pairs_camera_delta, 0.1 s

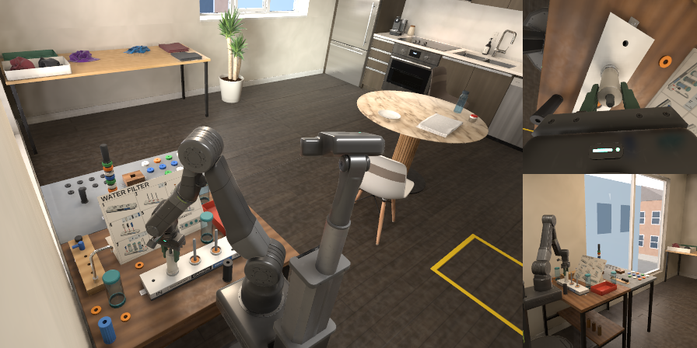R -349 319 1294, -8 82 56, -92 -27 27, 39. Base. Camera 1141, 8 -83 -56

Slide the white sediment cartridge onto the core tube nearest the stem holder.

position x=+0 y=+1 z=+1 grip=+15
